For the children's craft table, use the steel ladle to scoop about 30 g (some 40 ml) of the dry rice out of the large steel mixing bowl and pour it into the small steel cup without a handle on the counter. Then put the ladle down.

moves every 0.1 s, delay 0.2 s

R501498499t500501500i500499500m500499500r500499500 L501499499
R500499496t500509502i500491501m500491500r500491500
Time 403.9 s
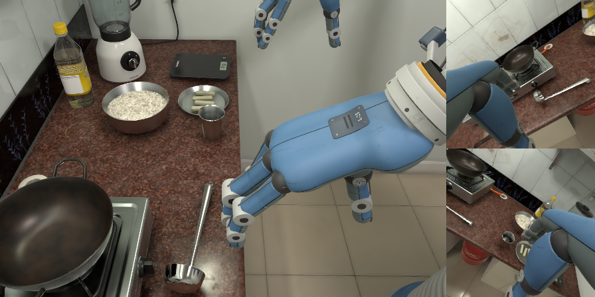C544 R553613470500600500400500501154t526483696i537667699m507668700r478668694e677521529 L532611334500600500600500499153t527517696i537333698m507332700r478331694e646473310

R497501493500500501500t500511502i500488501m500488500r500488500
R491504485500501502500t500516501i500486501m500488500r500488500
R485507477501501503500t500512500i500488500m500488500r500488500 L502498498
R478511468501502504500t500510500i500489500m500488500r500488500
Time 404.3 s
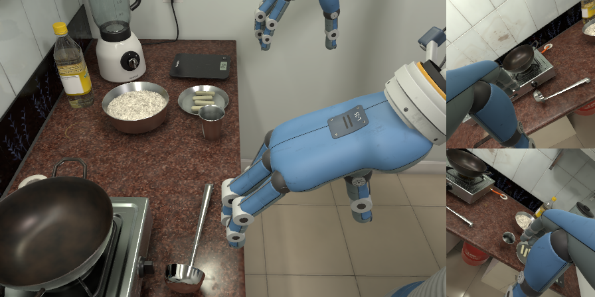C544 R552613469500600500400500502139t527492698i537656700m507658700r478658694e676521528 L532612334500600500600500499153t527517696i537333698m507332700r478331694e646473310

R472515460501502506500t500511500i500489500m500488500r500488500e452488472
R468517455500502507500t500511500i500489500m500488500r500488500e447494469
R466518452500502507500t500510500i500489500m500488500r500488500e445500467
R466518452500502507500t500509500i500489500m500488500r500488500
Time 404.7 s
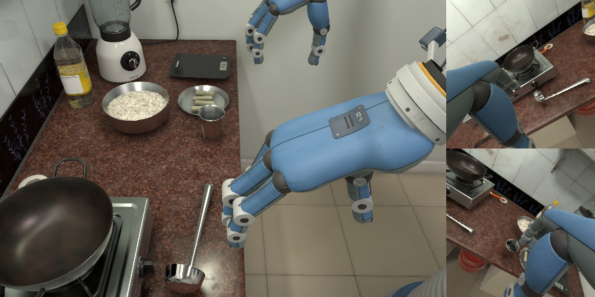C544 R542618457495600501400495504109t527507698i537641700m507643700r478643694e664515520 L532611334500600500600500499153t527517696i537333698m507332700r478331694e646473310

R467519452500502508500t500509500i500488500m500488500r500488500
R467520453499502508500t500509500i500488500m500488500r500488500
R467521453499502508500t500509500i500488500m500488500r500488500
R466522454499502508500t500509500i500488500m500488500r500488500
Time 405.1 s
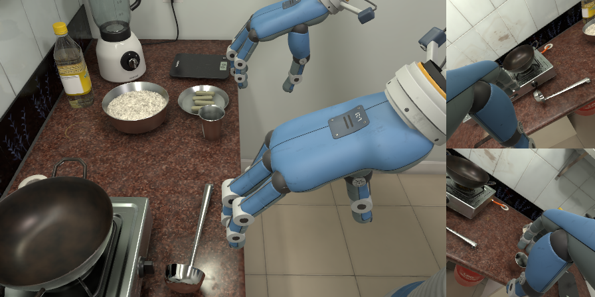C544 R528626440489599503401489507082t527519698i537626700m507628700r478628694e644513507 L532611334500600500600500499153t527517696i537333698m507332700r478331694e647473310

R466523454500502508500t500510500i500487500m500488500r500488500 L501499500
R467525454500502508500t500510500i500494500m500489500r500490500
R468526455500502508500t500511500i500494500m500495500r500495500
R469527455500502508500t500506500i500499500m500499500r500497500
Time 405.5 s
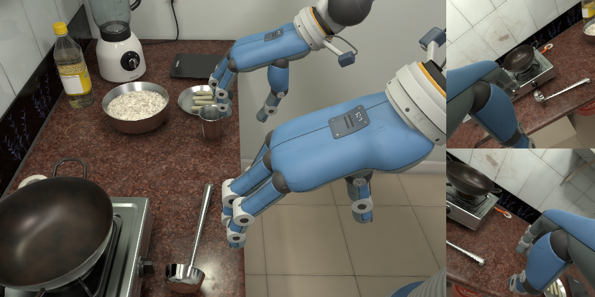C544 R515635423482598503402482511055t527531698i537611700m507612700r478612694e626519492 L532612334500600500600500499153t527517696i537333698m507332700r478331694e647473311

R469528456500502508500t500505499i500494499m500497499
R469528456499502508500t500504500i500499500m500498500
R469529458500502508500t500506498i500496499m500498499
R472526461500502507500t501514497i500493498m500497499
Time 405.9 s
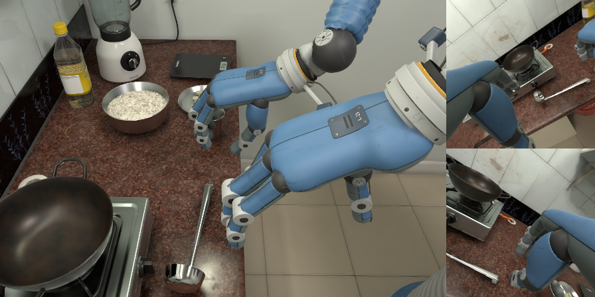C544 R502646407475597505404475513041t527539698i537606699m507607699r478608694e611528475 L532612334500600500600500499153t527517696i537333698m507332700r478331694e647473311

R476522465500501507500t500503500i500499500m500499500e479540462
R482516474500501506500t500505500i500498500m500498500
R488510483t499493502i500506501m500502501 L502498499
R493504491499500504500
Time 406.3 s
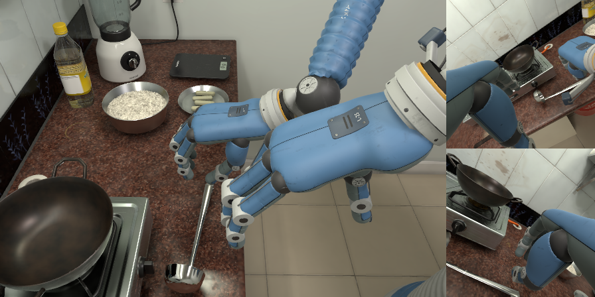C544 R491657393470595506406469516030t527548697i537602699m507605699r478608694e602541459 L532612334500600500600500499153t527517696i537333698m507332700r478331694e647473311

hold
Rt500498500
hold
hold
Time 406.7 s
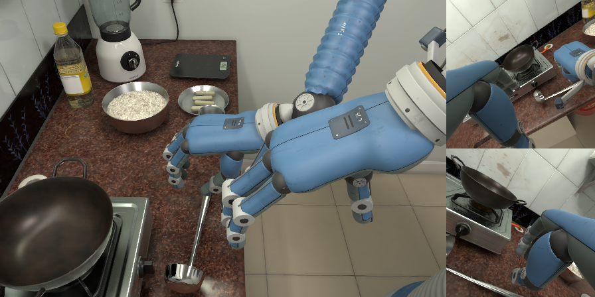C544 R488659389467594506407466516038t526543698i537607699m507607699r478608694e600546454 L532611334500600500600500499153t527517696i537333698m507332700r478331694e647473311

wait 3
R502497500
R502496500
hold
hold
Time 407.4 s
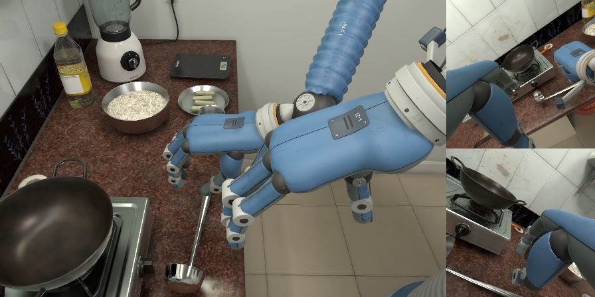C544 R488659390466594505407466516038t526543698i537607699m507607699r478608694e600546454 L532612334500600500600500499153t527517696i537333698m507332700r478331694e647473310

hold
R501503500
R500509500
R499519501
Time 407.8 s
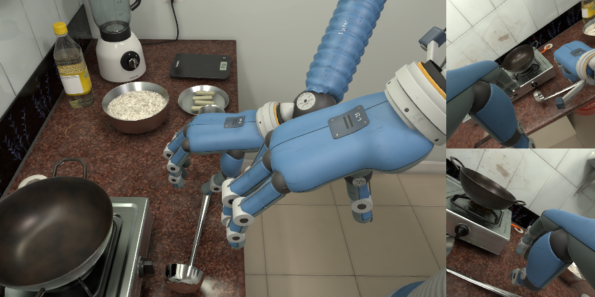C544 R488659390466594505408466516038t526543698i537607699m507607699r478608694e600546455 L532611334500600500600500499153t527517696i537333698m507332700r478331694e647473310

R497527501
R497531501
R498530500
R500523500
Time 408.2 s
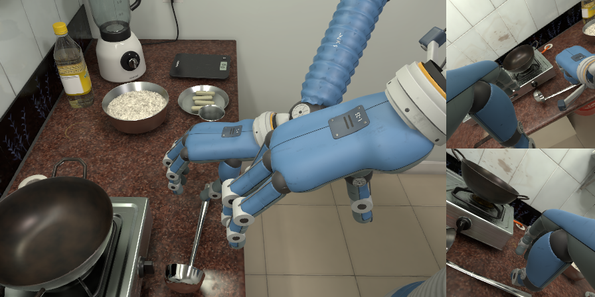C544 R487667390467594506407466516038t526543698i537607699m507607699r478608694e599550453 L532611334500600500600500499153t527517696i537333698m507332700r478331694e647473311

R502516500
R504509500
R506507499
R508505498
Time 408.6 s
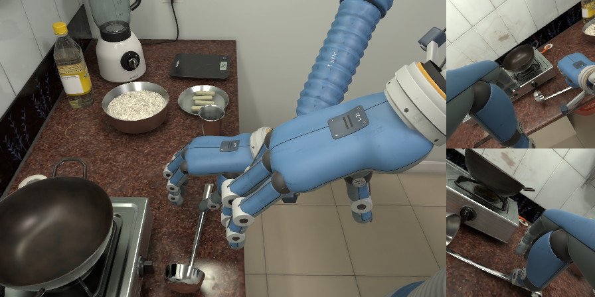C544 R486676391466594506407466516038t526543698i537607699m507607699r478608694e598557451 L532612334500600500600500499153t527517696i537333698m507332700r478331694e647473311

R509506498500500499500t500498501
R510507498500500495500t500496501
R510508499499500491500t501494502
R508509500498500488500
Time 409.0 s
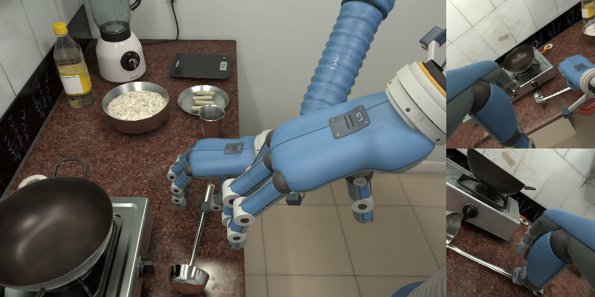C544 R488677390466594505407466516034t526547697i537607699m507607699r478608694e598558451 L532611334500600500600500499153t527517696i537333698m507332700r478331694e647473310

R505508500497500487500
R504504499497500487500t500501500
R504504498498500488500e499506493
R504505498499500489500t500501499e498511491
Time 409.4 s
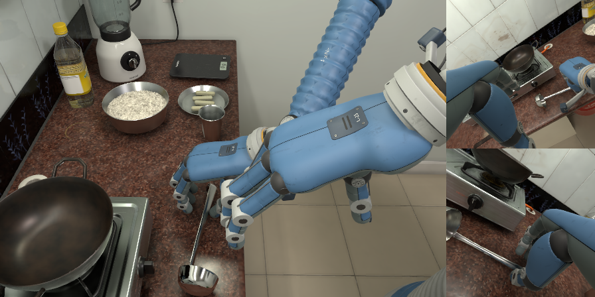C544 R492681390482598503403482517039t527541699i537607699m507607699r478608694e598556450 L532612334500600500600500499153t527517696i537333698m507332700r478331694e647473310

R503506499499500491500
R503505499498500493500
R503504499499500496500t500496501
Rt500494501
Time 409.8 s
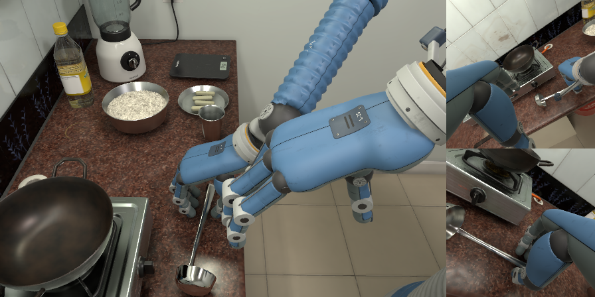C544 R493683389498600501402498517034t526547697i537607699m507607699r478608694e597557449 L532611334500600500600500499153t527517696i537333698m507332700r478331694e647473311

Ri500501501
Rt500501500i500499500m500499500
Rt501505499i500497499m500498499
Rt501507499
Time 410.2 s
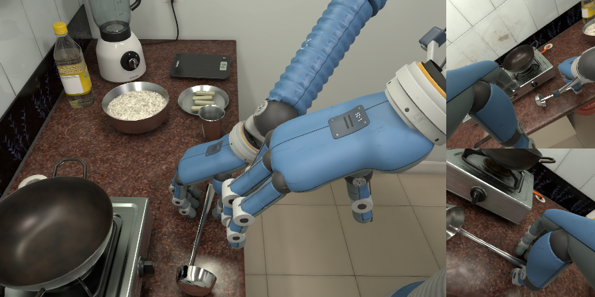C544 R493683389500600500402500518037t526544697i537607699m507607699r478608694e597557448 L532611334500600500600500499153t527517696i537333698m507332700r478331694e647473311

Rr500495500
R501500501m500499500
R501498501i500499500
R501497501m500499500r500498500
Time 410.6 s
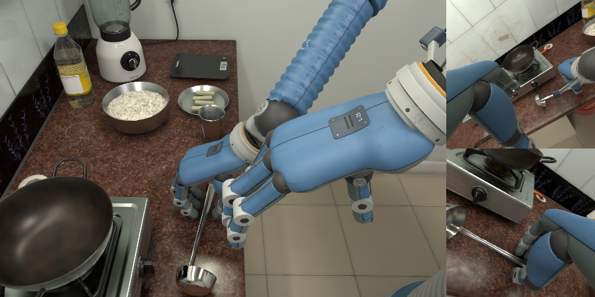C544 R494683389500600500401501517032t526547697i537605698m507605699r478605694e597558448 L532611334500600500600500499153t527517696i537333698m507332700r478331694e647473311

Rt500502500i500499500m500499500
Rt500502500i500499500m500499500r500499500
Ri500498500m500499500r500499500
Rt500502500m500498500r500498500
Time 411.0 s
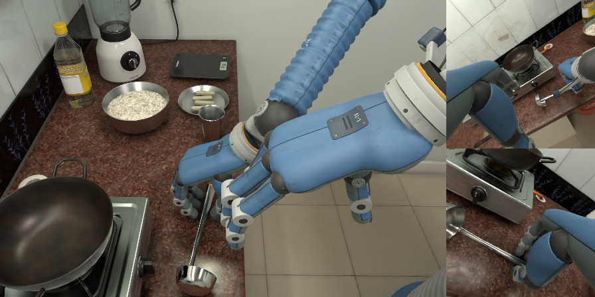C544 R494683389500600500402500517027t527551696i536604698m507604699r478602694e597557449 L532612334500600500600500499153t527517696i537333698m507332700r478331694e647473311

Rt499499502i500500502m500497501r500495500
Ri500500502m500497501r500495500
Rt500500501i501498501m500496501r500495500
Rt500504500i501494500m500495500r500495500
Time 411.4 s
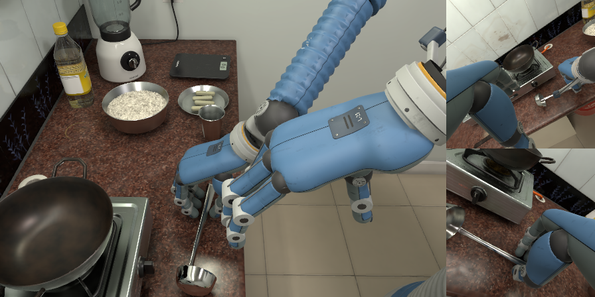C544 R494683389500600500402500517025t527552697i536603700m507601699r478599694e597557449 L532611334500600500600500499153t527517696i537333698m507332700r478331694e647473311

Rt500505500i500493500m500495500r500495500
Ri500494500m500495500r500495500
Rt500504500i500493500m500495500r500495500
Rt500500499i500493500m500495500r500499500
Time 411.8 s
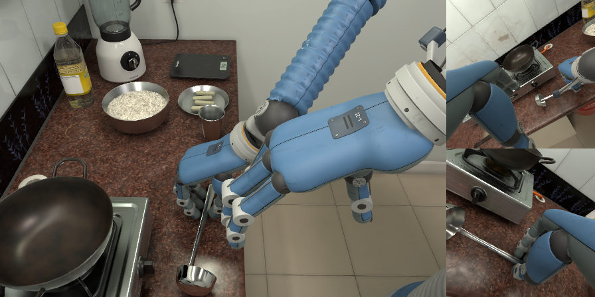C544 R494683389500600500402500517015t527555698i537597700m507596700r478593694e597557449 L532611334500600500600500499153t527517696i537333698m507332700r478331694e647473311

Ri500493500m500495500
Ri500498499m500495500
Rm500494500r500501500
Rt500501500i500496499m500500499r500499500
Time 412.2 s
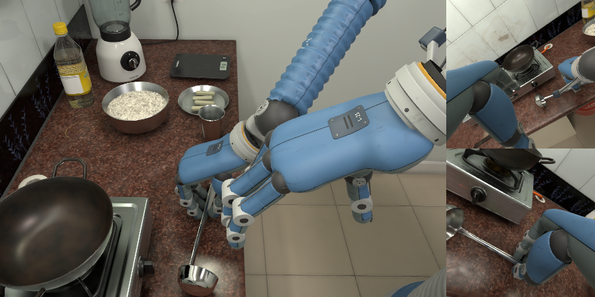C544 R494683389500600500402500517010t527554698i537590701m507590700r478591694e597557449 L532611334500600500600500499153t527517696i537333698m507332700r478331694e647473311

Rt500504499i500494499m500500499
Rt501507499i500493499r500498499
Rt501507498i499494498m500499499
Rt501507498
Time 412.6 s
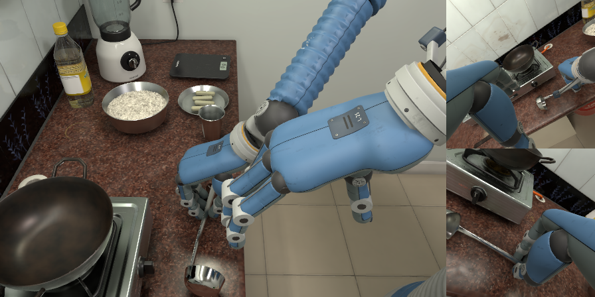C544 R494683389500600500402500517005t527556697i537587700m507587699r478590694e597557449 L532611334500600500600500499153t527517696i537333698m507332700r478331694e647473311

Rt500505499i499495499m500498500
Ri500496499
hold
Rt500506498i500495498m500498499
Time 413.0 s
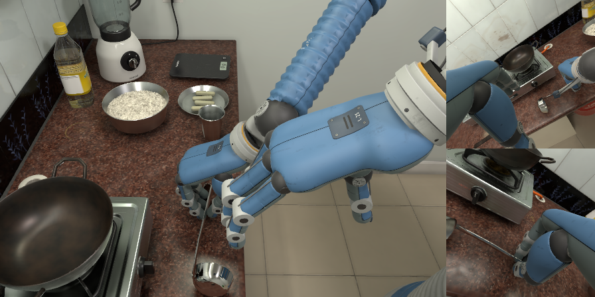C544 R494683389500600500402500517001t527559697i536584699m507587699r478589693e597557449 L532611334500600500600500499153t527517696i537333698m507332700r478331694e647473311

hold
Rt500506499
R502499499i500496499
hold
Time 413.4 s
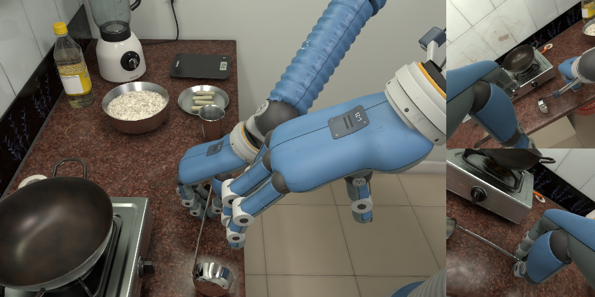C544 R494683389500600500402500517000t527559697i537584699m507586699r478589693e597557449 L532611334500600500600500499153t527517696i537333698m507332700r478331694e647473311

hold
R502498499
R502496499501500501500t500511496i500492497m500496498
R502492498503500503500t501520493i499487495m500493497r500498500
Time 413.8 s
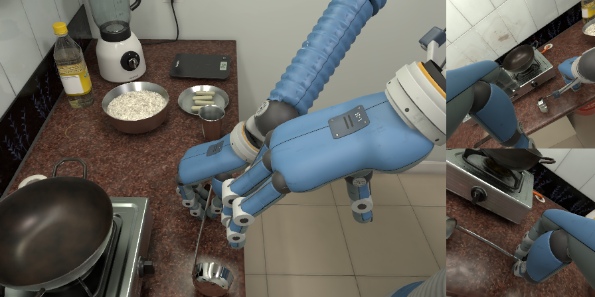C544 R494683389500600500402500517000t527559697i537584700m507586699r478589693e597557449 L532611334500600500600500499153t527517696i537333698m507332700r478331694e647473311

R502485497507499505500t502522492i499486494
R502478496510499508500i499485494m501492497r500498499
R503471494513498510500r500498499
R504468493514498513500t502522492
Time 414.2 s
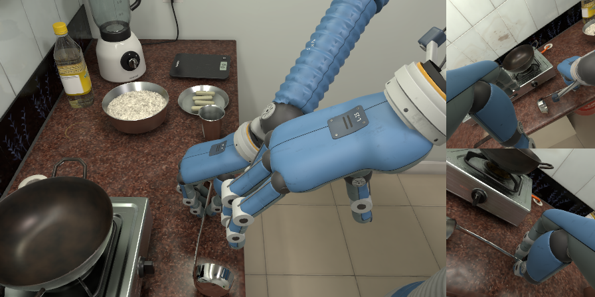C544 R494680389495600505402494517000t527560697i537583699m507585699r478588693e597555447 L532612334500600500600500499153t527517696i537333698m507332700r478331694e647473311

R505469492515497514500e499489474
R506472492514497515500
R506476492513497516500
R507477493512496517500
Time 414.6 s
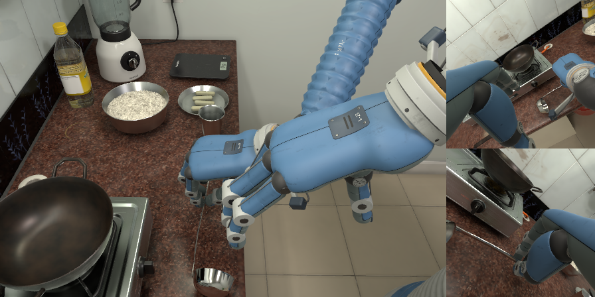C544 R494669388477595522404474511000t527560697i537584699m507584699r478587692e597546440 L532611334500600500600500499153t527517696i537333698m507332700r478331694e647473310

R508474493510496518500
R511469495509498518500
R515460497507501518500
R518451500505503519500e505482472
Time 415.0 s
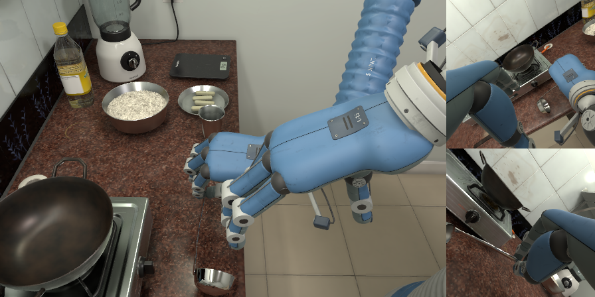C544 R495659386454583533413451501000t527560697i537583699m507585699r478587692e598543433 L532612334500600500600500499153t527517696i537333698m507332700r478331694e647473310

R518445504504505518500e507477471
R515446511502507516500e510472468
R505454525501508511500e508478482
R494464539501508508500
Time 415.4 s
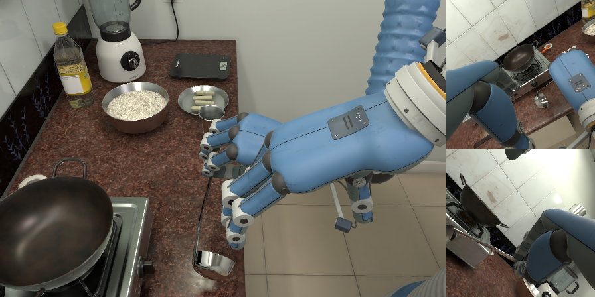C544 R500641386436567538428431499000t527560697i537583699m508585699r478587693e600535424 L532611334500600500600500499153t527517696i537333698m507332700r478331694e647473310

R485474549500508504500
R481481554500507502500
R479486555499506501500
R479488554499505501500
